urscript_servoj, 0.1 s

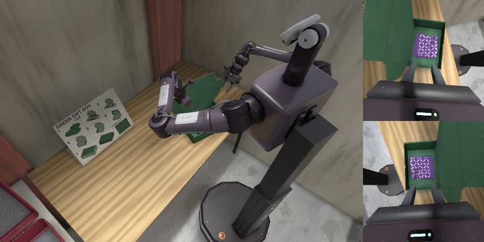R joints 55 44 -61 88 -75 -4 32, 506 -140 1057, 2 44 -90, 100 1 3, 40. L joints 55 45 -62 89 -74 -5 36, 507 133 1058, 4 -43 -90, -100 -3 -3, 40. Torso joints 932. Base. Camera -292 684 2073, 54 -34 -77, -52 -85 1
servoj([0.9565, 0.7757, -1.0626, 1.5284, -1.3142, -0.0634, 0.5604]) # right
rq_move(161) # right
servoj([0.9606, 0.7788, -1.0778, 1.5598, -1.2886, -0.0856, 0.6225]) # left
rq_move(161) # left
set_torso([0.932])
set_base([0.000, 0.000, 0.0000])

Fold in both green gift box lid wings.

servoj([1.0619, 0.8115, -1.1680, 1.4550, -1.2871, 0.0624, 0.5280]) # right
servoj([1.0628, 0.7832, -1.1602, 1.4529, -1.2861, 0.0292, 0.5663]) # left
